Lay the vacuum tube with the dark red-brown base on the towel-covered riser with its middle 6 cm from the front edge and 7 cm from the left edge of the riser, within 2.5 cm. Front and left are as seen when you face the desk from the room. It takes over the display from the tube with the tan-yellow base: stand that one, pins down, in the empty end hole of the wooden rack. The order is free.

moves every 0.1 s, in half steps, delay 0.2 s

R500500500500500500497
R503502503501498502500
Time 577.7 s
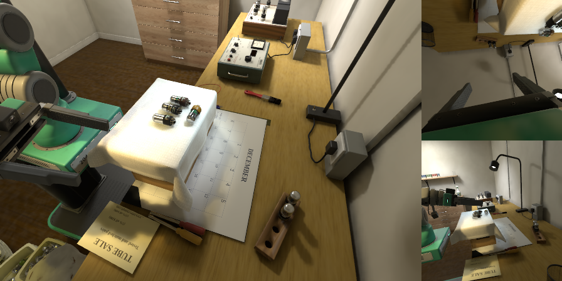C550 R450572300596529498501504600110e369512367

R509506507499494504489
R519510517496488508500
R528512526495482510482
R535516539494476513500
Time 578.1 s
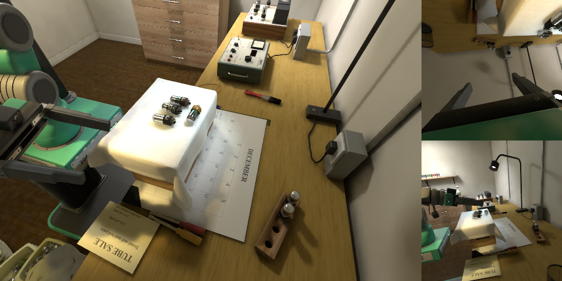C550 R452573302594533504494505600094e368512366

R539518546493472515488
R539518552491468518500
R538518554491466518487
R534518556493464515500
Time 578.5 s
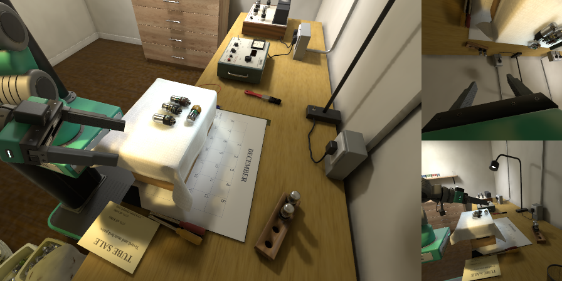C550 R461577312587544521473508596074e368512363

R534518556493464515486
R533518556491466516500
R533520558491466516489
R532520561491466516500
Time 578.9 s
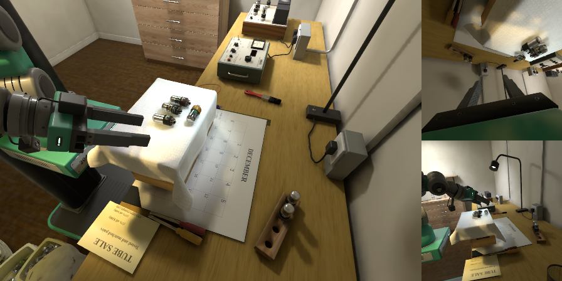C550 R467580322576554536452509587055e371512357

R532522561491464516497
R529522560490466514500
R528522562490466514500
R526522563488466515500
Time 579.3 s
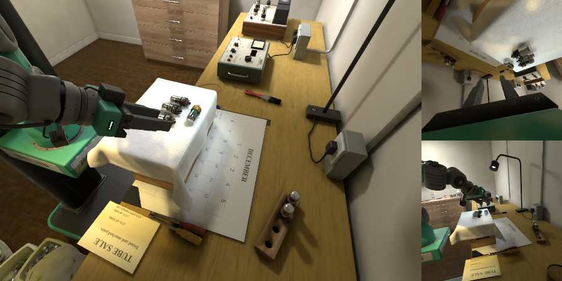C550 R474586336556566550429508570044e376513351

R527524565488466515500
R527526565488466515500
R526526567488466513500
R524526564488470513500
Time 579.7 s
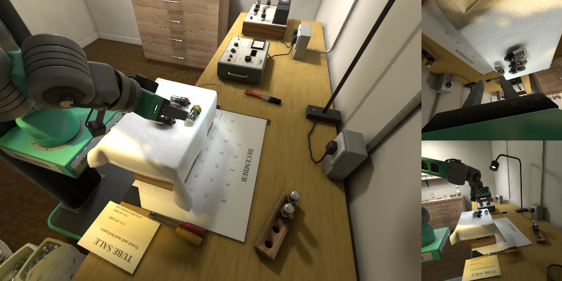C550 R480591349535575556413504549044e385514347

R519522555489474510500
R515518542492480507500
R510512528495486504500
R506506517497492503500
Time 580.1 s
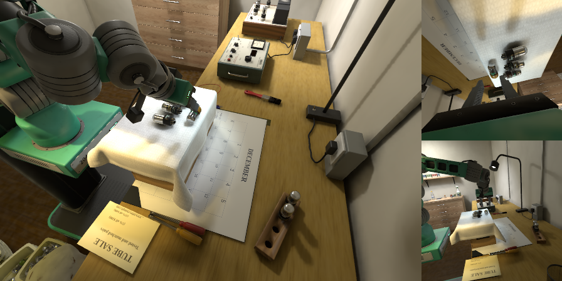C550 R484595360520581555406500533044e394517346

hold
hold
hold
hold
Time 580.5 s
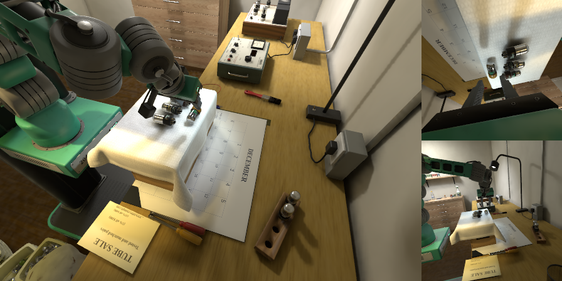C550 R485596361517582554405500531044e396518346

R500502500
R499514504
R500528511500502500500
R503546520500504500500
R504560524500506500500
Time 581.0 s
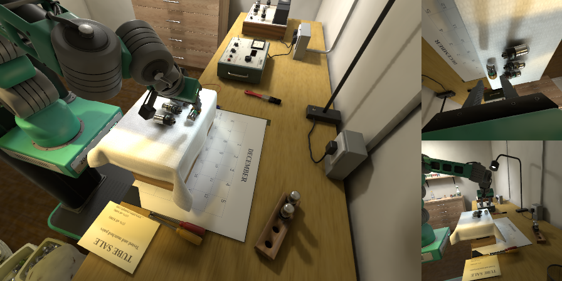C550 R485600363518582554405500532044e396518347

R504564522
R502554518499502498500
R502538512
R503522508
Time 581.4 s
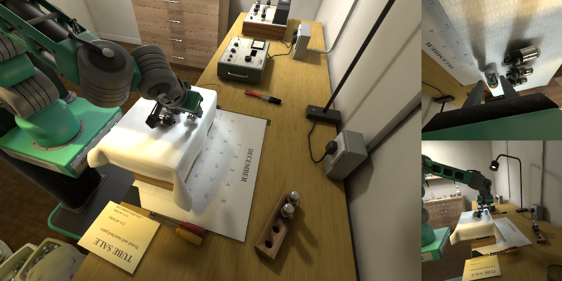C550 R485611367519582554406499534044e397518348

R503510501
hold
hold
R500498500500500500490
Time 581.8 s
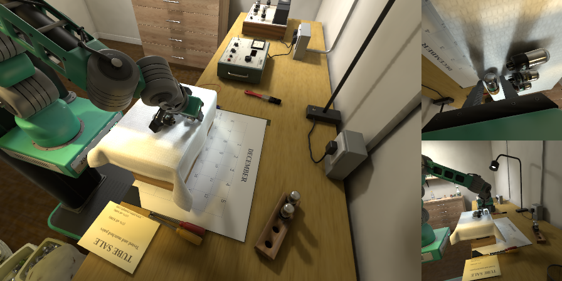C550 R486614367520582554406500534044e397519348

R500500500500500500490
R500500500500500500478
hold
hold
hold
